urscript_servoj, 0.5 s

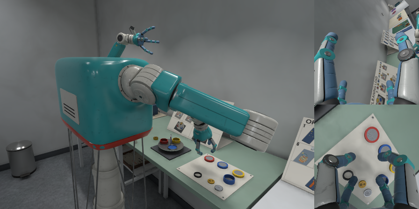R joints 36 64 -58 132 -138 80 -20, 373 -267 110, 36 2 -93, 7 -100 0, 59, tips 0 -36 123, 36 0 123, 0 36 123, -36 0 123. L joints 53 57 3 113 -71 60 -94, 432 189 614, 37 -93 -7, -93 -37 5, 126, tips 0 73 123, 73 0 123, 0 -73 123, -73 0 123. Torso joints 577. Base. Camera -322 -720 532, 64 73 -26, 75 -66 0
servoj([0.6277, 1.1206, -1.0049, 2.3124, -2.4022, 1.3917, -0.3533]) # right
rq_move(136) # right
set_thumb([0.000, -0.036, 0.123]) # right
set_index([0.036, 0.000, 0.123]) # right
set_middle([0.000, 0.036, 0.123]) # right
set_ring([-0.036, 0.000, 0.123]) # right
servoj([0.9166, 0.9979, 0.0461, 1.9749, -1.2393, 1.0438, -1.6373]) # left
rq_move(0) # left
set_thumb([0.000, 0.073, 0.123]) # left
set_index([0.073, 0.000, 0.123]) # left
set_middle([0.000, -0.073, 0.123]) # left
set_ring([-0.073, 0.000, 0.123]) # left
set_torso([0.577])
set_base([0.000, 0.000, 0.0000])

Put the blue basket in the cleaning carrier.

servoj([0.6221, 1.2742, -1.0403, 2.0395, -2.0742, 1.2199, -0.7994]) # right
rq_move(135) # right
set_thumb([0.000, -0.035, 0.123]) # right
set_middle([0.000, 0.037, 0.123]) # right
set_ring([-0.035, 0.000, 0.123]) # right
set_base([0.000, 0.000, 0.0002])
